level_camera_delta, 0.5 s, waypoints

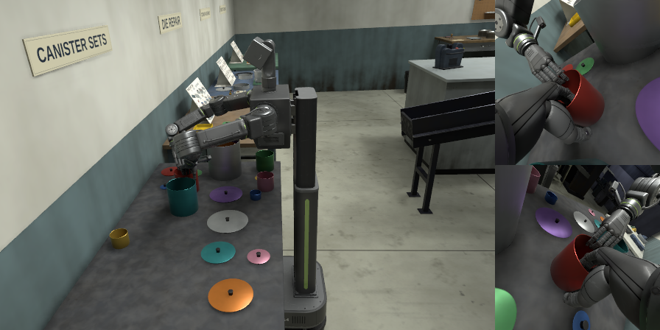R -383 806 1788, 0 100 0, 44 0 -90, 43, tips 12 13 105, 18 70 105, 3 68 105, -11 68 102, -23 71 91. L -314 806 1645, 0 100 0, 43 0 -90, 43, tips 13 -13 104, 17 -70 105, 4 -68 105, -11 -68 102, -23 -71 91. Base. Camera 908, -2 41 91, 100 5 0

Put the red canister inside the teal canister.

R498472502500501500484t500500499i499488499m500496499r501495499l499490501 L501473496500499500484i500512499m500504500r501506499l499508501 B500500500
